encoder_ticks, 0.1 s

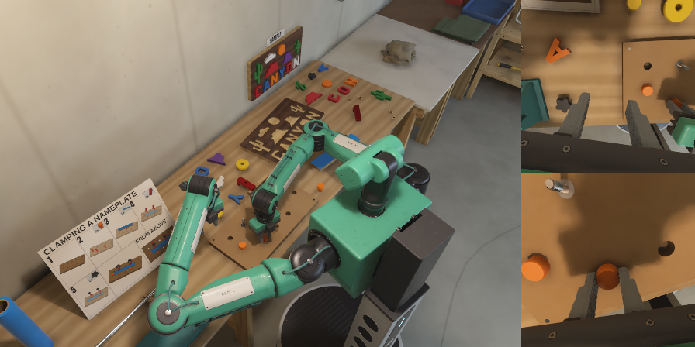R joints 86 -7 -93 105 86 -88 113, 343 174 45, -2 2 -100, -2 -100 -1, 27. L joints 114 78 -92 128 -73 103 -128, 405 368 214, 1 0 -100, 0 -100 0, 46. Torso joints 579. Base. Camera -339 731 1397, 52 -41 -75, -62 -78 0
3031,1969,994,3244,3031,1052,3335,27,3348,2933,1001,3506,1217,3223,595,46,579,0,0,2048

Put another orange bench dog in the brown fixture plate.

3027,1970,989,3244,3028,1055,3333,17,3348,2934,1001,3507,1217,3223,595,46,579,0,0,2048
